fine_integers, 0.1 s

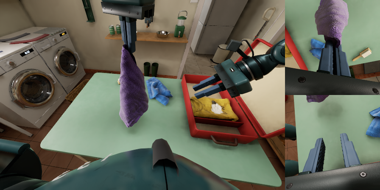R 404 -140 248, 1 71 -71, 100 0 1, 28. L 399 90 387, 1 1 -100, 44 90 1, 3. Base. Head 9 46. Camera 109 12 507, 69 10 -72, 15 -99 0
40422,-13987,24822,-17581,-17621,-7382,2797,39856,9030,38739,7166,30546,207,263,0,0,0,1493,8000

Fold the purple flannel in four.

40432,-13982,24845,-17580,-17621,-7381,2797,39870,8931,38739,7962,30345,206,17,-1,1,0,1491,8000
